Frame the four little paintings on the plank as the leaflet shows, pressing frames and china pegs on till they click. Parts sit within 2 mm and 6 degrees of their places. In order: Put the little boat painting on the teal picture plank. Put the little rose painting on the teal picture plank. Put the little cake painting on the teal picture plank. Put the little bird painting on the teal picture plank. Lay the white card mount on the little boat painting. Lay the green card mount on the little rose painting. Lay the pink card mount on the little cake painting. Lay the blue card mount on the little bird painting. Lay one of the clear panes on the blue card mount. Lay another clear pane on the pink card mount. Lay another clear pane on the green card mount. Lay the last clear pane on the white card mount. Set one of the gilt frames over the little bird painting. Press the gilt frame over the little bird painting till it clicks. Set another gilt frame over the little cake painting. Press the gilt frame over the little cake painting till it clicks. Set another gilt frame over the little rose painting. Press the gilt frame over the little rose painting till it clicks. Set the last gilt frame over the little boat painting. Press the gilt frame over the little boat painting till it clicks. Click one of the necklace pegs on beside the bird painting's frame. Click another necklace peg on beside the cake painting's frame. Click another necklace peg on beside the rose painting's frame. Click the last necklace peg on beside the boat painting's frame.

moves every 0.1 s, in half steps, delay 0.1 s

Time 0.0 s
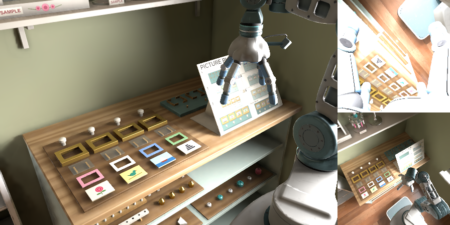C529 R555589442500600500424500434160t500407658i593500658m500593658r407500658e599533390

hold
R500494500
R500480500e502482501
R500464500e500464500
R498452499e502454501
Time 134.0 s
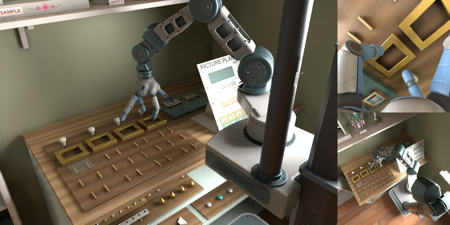C529 R474645512500600500440500580058t500461658i624500638m500539657r376500638e531538495

R433500414
R433500414
R435500415
R434500417
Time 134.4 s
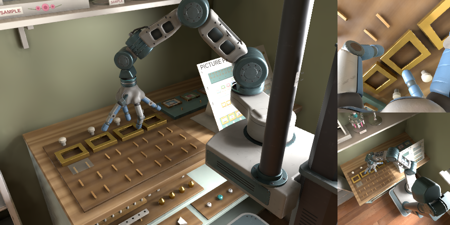C529 R460645494500600500440500580058t500461658i624500638m500539657r376500638e520540487

R435500415
R433500414
R435500415
R435500415
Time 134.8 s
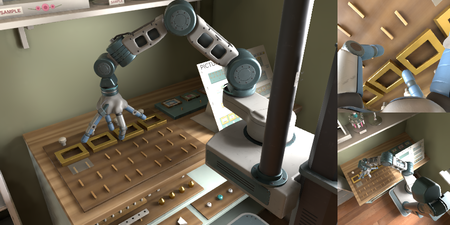C529 R445645476500600500440500580058t500461658i624500638m500539657r376500638e509543478

R435500415e450530451
R433500414e448538451
R432502416
R438508421
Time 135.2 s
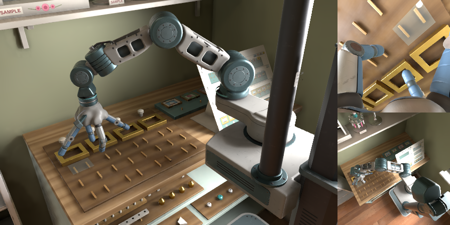C529 R429645456500600500440500580058t500461658i624500638m500539657r376500638e495552464

R445520429
R462526450
R481528475
R495522493
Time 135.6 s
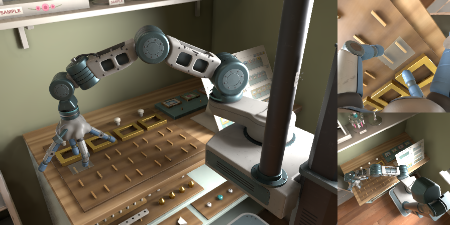C529 R421649445501600500440500580058t500461658i624500638m500539657r376500638e487558457

hold
R500504500
hold
hold
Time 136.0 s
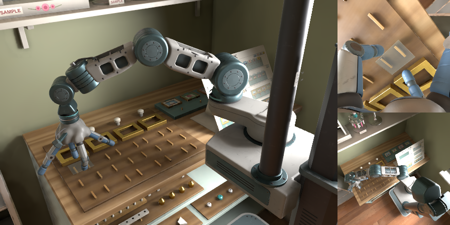C529 R421651444500600500440500580058t500461658i624500638m500539657r376500638e486559456

R498508504
R497516507
R497520505
R499518502
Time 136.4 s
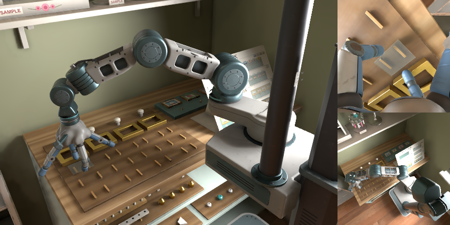C529 R420654445500600500440500580058t500461658i624500638m500539657r376500638e486561456

R500514500
R500512500
hold
hold
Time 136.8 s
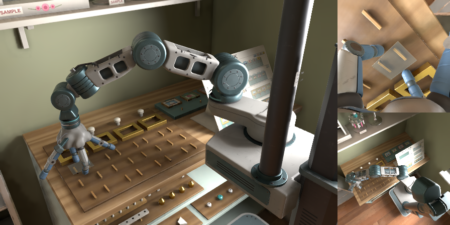C529 R420657445500600500440500580058t500462657i624500638m500539657r376500638e485562456

Rt500499500
hold
Rt500504500m500496500
hold
Rt500505500m500496500
Rt500501500
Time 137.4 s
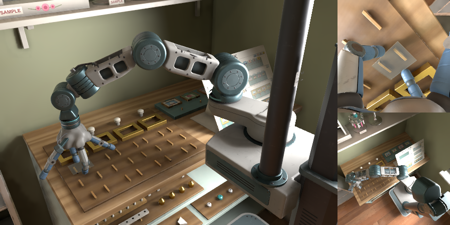C529 R420657445500600500440500580053t500465658i624500638m500536657r376500638e485562456

Rt500502499i496500503m500496499r502500502
Rt500503499i495500504m500494499r504500504
R500498500i495500504r505500504
R500488500i497500503r504500504
R501474503i497500503r504500503
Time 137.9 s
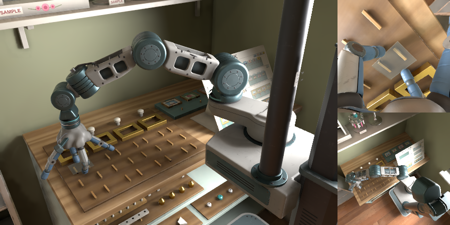C529 R420656445500600500440500580051t500465657i619500642m500535658r380500642e485562456

R510456516i496500503r505500504
R525448532i494500505r503500502
R541456558r503500502
R554472577
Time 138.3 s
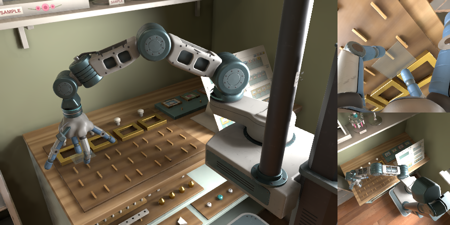C529 R425646452499600500440499580051t500465657i613500647m500535658r385500646e491554461

R558486586i501500499r503500502
R561496585i504500497e551478556
R563500586
R564500589i501500499
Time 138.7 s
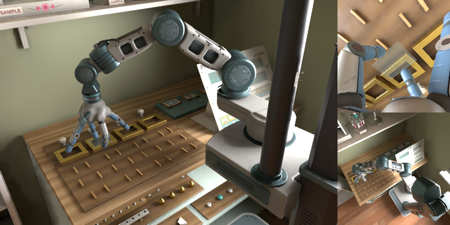C529 R436645468499600500440500580051t500465657i615500646m500535658r388500647e500549470

R562500588i501500499
R560500587
R559498589i498500501
R560498587
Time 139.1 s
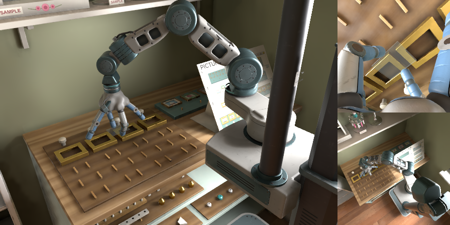C529 R451645489499600500440500580051t500465657i616500645m500535658r388500648e513543483

R563500586i496500503m500495498
R562500588
R559500589501502498500
R560500587
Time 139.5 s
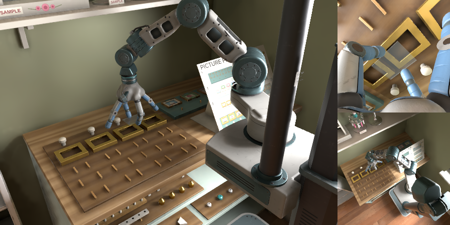C529 R462645505500600500440500580051t500465657i612500648m500535657r388500648e520541490

R563500586
R562498588e547502541
R562500588
R560500587
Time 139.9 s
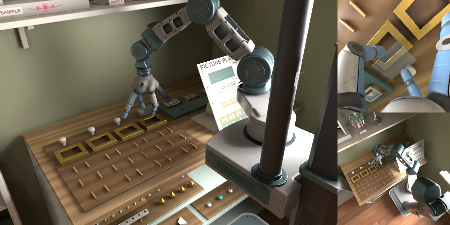C529 R476645524500600500441500580051t500465657i612500648m500535657r388500648e529540499

R558500586
R560500587
R562502588
R561504585
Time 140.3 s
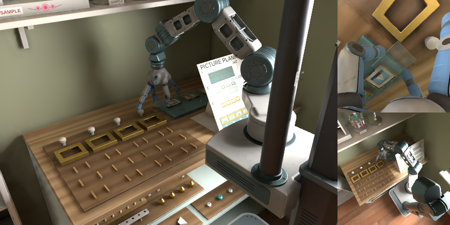C529 R489645543500600500440500580051t500465657i612500648m500535657r388500648e537540507

R554512577
R545520564
R526526537
R511524514
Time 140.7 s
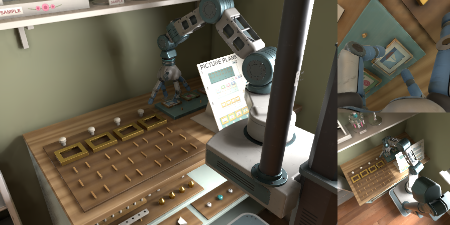C529 R500649558500600500441500580051t500465657i612500648m500535657r388500648e543544516

R501514503
R499506502
hold
hold
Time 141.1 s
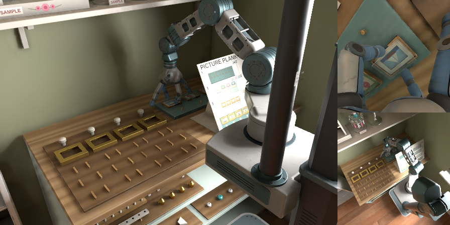C529 R500651559500600500441500580051t500465657i612500648m500535657r388500648e542545517

R499506497
R501514498
R500514500
R500508500499500502500
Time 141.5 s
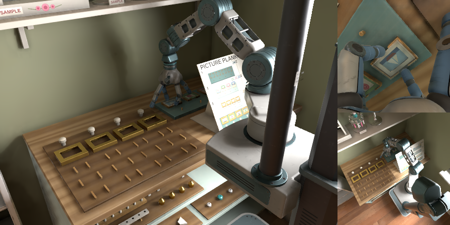C529 R500653559501600500441500580051t500465657i612500648m500535657r388500648e542546517

R500504500
R500504500
hold
hold
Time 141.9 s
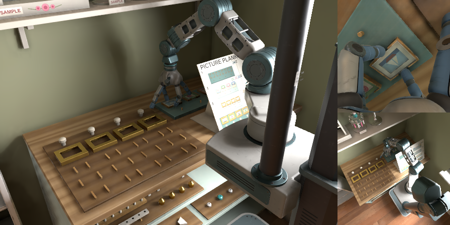C529 R500654559500600500441500580051t500465657i612500648m500535657r388500648e542546518

hold
R502500501
R503500499
R503500499
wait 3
R498500499
hold
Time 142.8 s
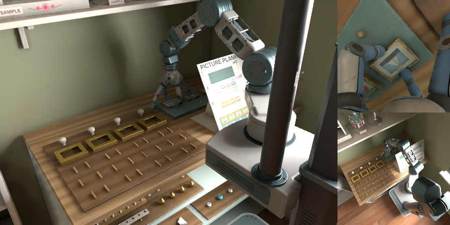C529 R500654559500600500441500580051t500465657i612500648m500535657r388500648e542546518

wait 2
Rt500502500m500498500
Rt500501500m500501500
Rt500498500m500502500
Rt500495500m500504500
Rt500489500i503500498m500510500r497500498
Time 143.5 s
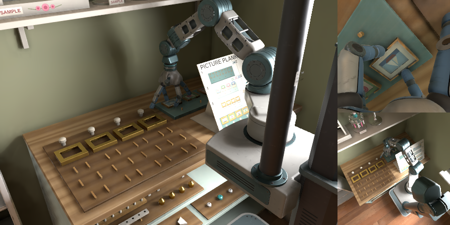C529 R500654559500600500441500580055t500463658i612500648m500537658r388500648e542546518

Rt500483500i508500494m500517500r493500494
Ri509500493r491500493
Ri508500493r492500494
Rr495500496
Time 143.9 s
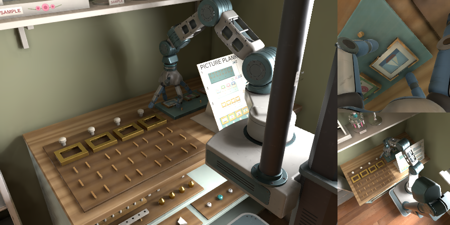C529 R500654559500600500441500580088t500446658i620500641m500553658r379500641e542546518

Ri503500497r497500497
R500494500i502500498
R500484500
R495470491
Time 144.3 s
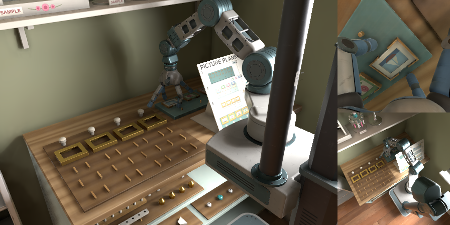C529 R500652558500600500441500580089t500445658i624500638m500554658r377500639e542546518

R485460475
R472464448e498480468
R460474427e491482460
R454486416
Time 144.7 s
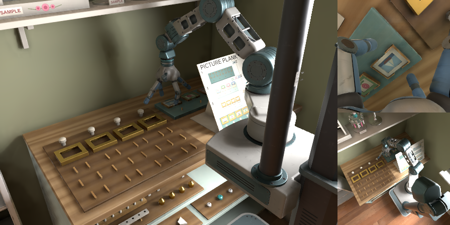C529 R496646551500600500441499580090t500445658i624500638m500554658r376500639e543542513

R450494411500498500500
R449500409
R452504410
R455508418
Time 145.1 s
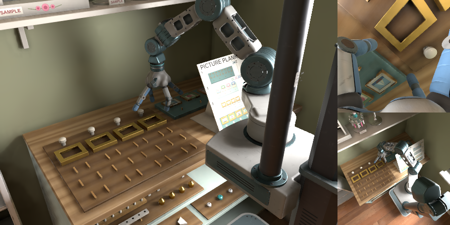C529 R484645530500600501440499580090t500445658i624500638m500554658r376500639e536538502

R461514430
R473520449
R486522473
R495518491
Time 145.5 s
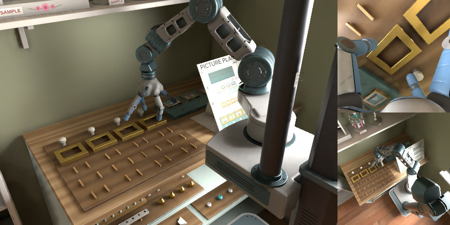C529 R478649518500600501440499580090t500445658i624500638m500554658r376500639e531539498

hold
hold
hold
hold
R502508501
